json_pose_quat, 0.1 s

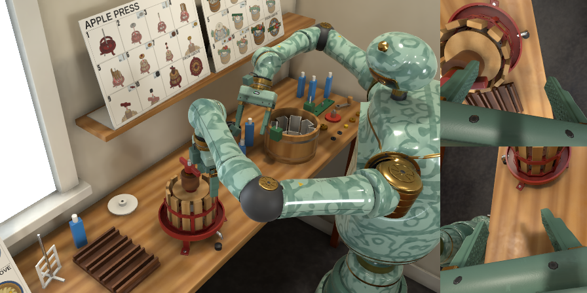R 448 -81 254, 8 60 -80, 99 -14 0, 72. L 506 183 244, 1 0 -100, -59 81 -1, 90. Base. Camera 225 1094 1057, 21 -78 -59, -96 -27 1
{"right": {"position": [0.448, -0.081, 0.254], "rotation": [0.209, -0.715, -0.622, -0.240], "gripper": 0.072}, "left": {"position": [0.506, 0.183, 0.244], "rotation": [0.004, -0.312, 0.950, -0.003], "gripper": 0.090}, "base": [0.000, 0.000, 0.000]}

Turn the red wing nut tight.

{"right": {"position": [0.449, -0.081, 0.253]}, "left": {"position": [0.537, 0.214, 0.244], "rotation": [0.001, -0.312, 0.950, -0.002]}}
